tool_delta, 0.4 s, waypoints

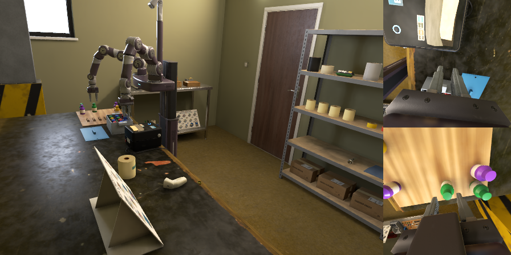R -904 615 2390, 0 100 0, -87 0 -49, 46. L -433 540 1731, 0 100 0, -88 0 -48, 22. Base. Camera 1622, 2 33 94, 100 -5 0

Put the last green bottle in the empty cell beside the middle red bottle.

R499500536500500500496 L500500500 B500500500
